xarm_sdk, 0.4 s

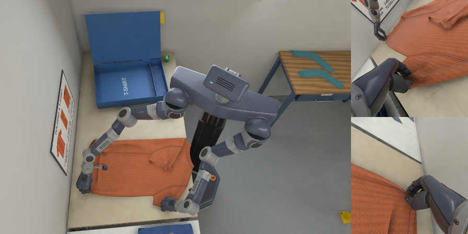R 515 -547 815, 2 0 -100, 99 12 2, 0, tips 17 44 122, 22 59 125, 4 59 125, -12 55 122, -28 57 109. L 430 -71 815, 0 -2 -100, 5 100 -2, 0, tips 16 -46 121, 20 -60 125, 4 -57 124, -12 -55 122, -28 -56 110. Base. Camera 870 -34 2462, -53 -11 -84, -35 93 10
right.set_servo_cartesian([514.8, -546.7, 815.2, 178.9, -0.1, 96.9])
right.set_gripper_position(0)
right.move_thumb(16.7, 44.5, 121.8)
right.move_index(22.0, 59.5, 125.0)
right.move_middle(3.7, 59.0, 124.8)
right.move_ring(-12.5, 54.8, 121.7)
right.move_little(-27.5, 56.6, 109.1)
left.set_servo_cartesian([429.5, -71.1, 815.2, -179.0, -0.2, 177.2])
left.set_gripper_position(0)
left.move_thumb(16.2, -45.9, 121.2)
left.move_index(20.1, -59.7, 125.0)
left.move_middle(4.0, -57.0, 123.7)
left.move_ring(-12.4, -54.7, 121.7)
left.move_little(-28.0, -56.5, 109.5)
base.move(0.0, 0.0, 0.0)

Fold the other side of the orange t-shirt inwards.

right.set_servo_cartesian([512.8, -547.8, 823.0, 179.1, -0.2, 96.9])
right.set_gripper_position(5)
right.move_thumb(19.2, 66.5, 110.6)
right.move_index(20.2, 44.1, 119.1)
right.move_middle(4.2, 51.2, 121.6)
right.move_ring(-12.5, 54.5, 121.7)
right.move_little(-27.4, 56.0, 109.1)
left.set_servo_cartesian([426.5, -73.2, 826.3, -179.3, -0.2, 177.2])
left.move_thumb(18.6, -65.8, 111.0)
left.move_index(19.9, -43.7, 118.7)
left.move_middle(4.4, -52.2, 121.6)
left.move_ring(-12.4, -54.2, 121.7)
left.move_little(-28.0, -56.0, 109.5)
base.move(0.0, -0.1, 0.0)
